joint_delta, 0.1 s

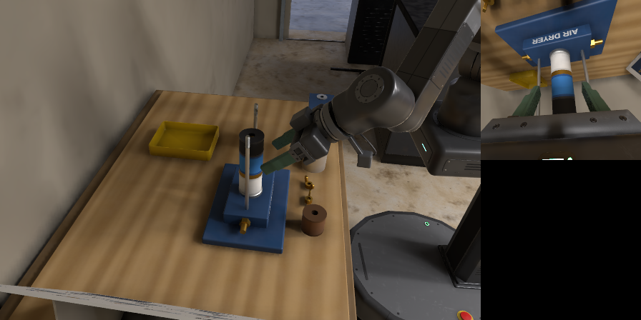R joints -47 43 97 -76 41 123, 571 311 965, 70 -18 -69, 25 97 0, 72. Torso joints 464. Base. Camera 592 883 1408, 6 -78 -62, -100 -8 0

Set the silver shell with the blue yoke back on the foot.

R472479476632554435503 B500500500
